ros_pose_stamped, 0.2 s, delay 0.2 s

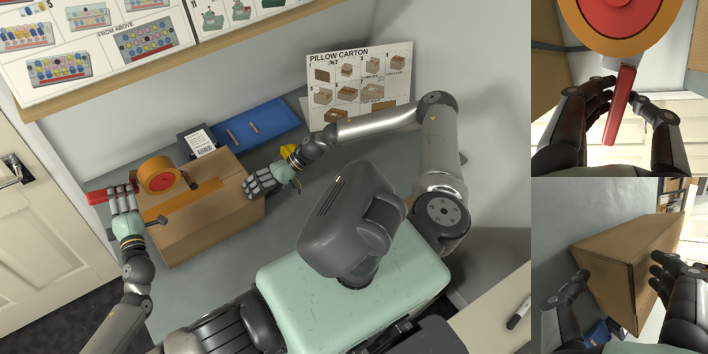R 516 -61 126, 6 78 -63, 3 63 78, 88, tips 0 -54 145, 23 52 146, 0 52 147, -23 53 146. L 589 314 317, 99 -14 2, 4 14 -99, 17, tips 0 19 144, 23 -13 146, 0 -16 146, -23 -19 146. Camera -99 259 1258, 49 -27 -83, -48 -88 1
right_pose: {position: {x: 0.5164, y: -0.0606, z: 0.1259}, orientation: {x: 0.027, y: 0.902, z: 0.431, w: 0.021}}
right_gripper: {position: 0.0882}
right_thumb: {thumb_x: 0.0000, thumb_y: -0.0537, thumb_z: 0.1452}
right_index: {index_x: 0.0230, index_y: 0.0522, index_z: 0.1464}
right_middle: {middle_x: 0.0000, middle_y: 0.0522, middle_z: 0.1466}
right_ring: {ring_x: -0.0230, ring_y: 0.0525, ring_z: 0.1463}
left_pose: {position: {x: 0.5888, y: 0.3138, z: 0.3171}, orientation: {x: -0.421, y: 0.559, z: -0.504, w: 0.506}}
left_gripper: {position: 0.0167}
left_thumb: {thumb_x: 0.0000, thumb_y: 0.0187, thumb_z: 0.1443}
left_index: {index_x: 0.0230, index_y: -0.0128, index_z: 0.1459}
left_middle: {middle_x: 0.0000, middle_y: -0.0157, middle_z: 0.1456}
left_ring: {ring_x: -0.0230, ring_y: -0.0188, ring_z: 0.1460}

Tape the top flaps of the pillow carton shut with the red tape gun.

right_pose: {position: {x: 0.5161, y: -0.0615, z: 0.1140}, orientation: {x: 0.027, y: 0.902, z: 0.431, w: 0.021}}
right_gripper: {position: 0.0886}
right_thumb: {thumb_x: 0.0000, thumb_y: -0.0539, thumb_z: 0.1451}
right_index: {index_x: 0.0230, index_y: 0.0525, index_z: 0.1464}
right_middle: {middle_x: 0.0000, middle_y: 0.0525, middle_z: 0.1466}
right_ring: {ring_x: -0.0230, ring_y: 0.0523, ring_z: 0.1469}
left_pose: {position: {x: 0.5915, y: 0.1867, z: 0.3449}, orientation: {x: -0.378, y: 0.595, z: -0.450, w: 0.548}}
left_gripper: {position: 0.0018}
left_thumb: {thumb_x: 0.0000, thumb_y: -0.0027, thumb_z: 0.1350}
left_index: {index_x: 0.0230, index_y: -0.0095, index_z: 0.1448}
left_middle: {middle_x: 0.0000, middle_y: -0.0048, middle_z: 0.1415}
left_ring: {ring_x: -0.0230, ring_y: 0.0003, ring_z: 0.1383}
